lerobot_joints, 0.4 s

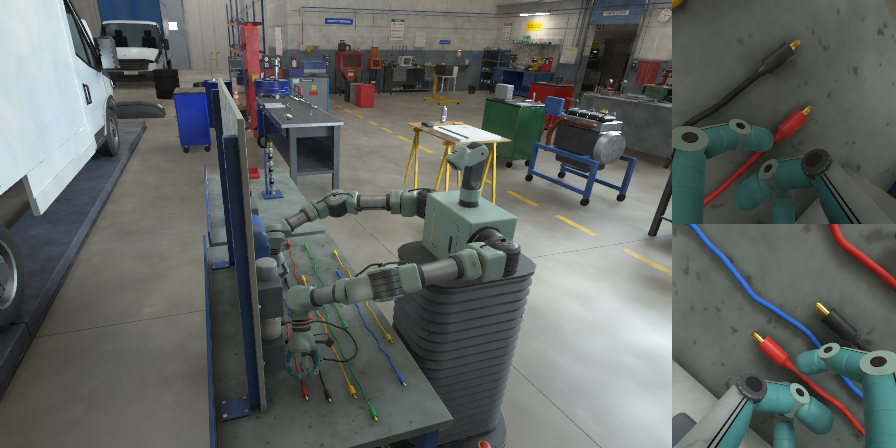R joints 86 35 -113 49 -116 83 74, 629 -439 32, 4 -26 -97, -17 95 -26, 29, tips 0 28 103, 17 10 133, -17 10 132. L joints 88 4 -124 50 -118 95 105, 628 173 35, 5 44 -90, 7 89 44, 28, tips 0 -28 102, 16 -9 132, -17 -10 133. Torso joints 308. Base. Camera 821 1081 973, -27 -87 -42, -96 29 1
{"right_j1.pos": 85.5, "right_j2.pos": 34.9, "right_j3.pos": -112.7, "right_j4.pos": 48.8, "right_j5.pos": -115.6, "right_j6.pos": 82.9, "right_j7.pos": 73.8, "right_grip.pos": 20, "right_thumb_x.pos": 0.0, "right_thumb_y.pos": 28.3, "right_thumb_z.pos": 102.5, "right_index_x.pos": 16.7, "right_index_y.pos": 9.9, "right_index_z.pos": 132.7, "right_middle_x.pos": -17.1, "right_middle_y.pos": 9.9, "right_middle_z.pos": 132.4, "left_j1.pos": 88.3, "left_j2.pos": 3.9, "left_j3.pos": -124.3, "left_j4.pos": 50.1, "left_j5.pos": -118.1, "left_j6.pos": 95.3, "left_j7.pos": 104.8, "left_grip.pos": 20, "left_thumb_x.pos": 0.0, "left_thumb_y.pos": -28.2, "left_thumb_z.pos": 102.3, "left_index_x.pos": 16.5, "left_index_y.pos": -9.3, "left_index_z.pos": 132.3, "left_middle_x.pos": -16.6, "left_middle_y.pos": -9.6, "left_middle_z.pos": 132.7, "t1.pos": 308.2, "forward.pos": 0.0, "left.pos": 0.0, "turn_left.pos": 0.0}

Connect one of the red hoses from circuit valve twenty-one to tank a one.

{"right_j1.pos": 81.5, "right_j2.pos": 31.0, "right_j3.pos": -111.4, "right_j4.pos": 39.3, "right_j5.pos": -113.7, "right_j6.pos": 80.7, "right_j7.pos": 70.0, "right_grip.pos": 21, "right_thumb_x.pos": 0.0, "right_thumb_y.pos": 28.4, "right_thumb_z.pos": 102.4, "right_index_x.pos": 16.9, "right_index_y.pos": 10.1, "right_index_z.pos": 132.9, "right_middle_x.pos": -16.9, "right_middle_y.pos": 9.6, "right_middle_z.pos": 133.1, "left_j1.pos": 84.0, "left_j2.pos": 1.1, "left_j3.pos": -125.0, "left_j4.pos": 41.1, "left_j5.pos": -117.8, "left_j6.pos": 94.1, "left_j7.pos": 100.6, "left_grip.pos": 20, "left_thumb_x.pos": 0.0, "left_thumb_y.pos": -28.5, "left_thumb_z.pos": 102.0, "left_index_x.pos": 16.7, "left_index_y.pos": -9.4, "left_index_z.pos": 132.4, "left_middle_x.pos": -17.0, "left_middle_y.pos": -9.7, "left_middle_z.pos": 132.1, "t1.pos": 308.0, "forward.pos": 0.0, "left.pos": 0.0, "turn_left.pos": 0.0}
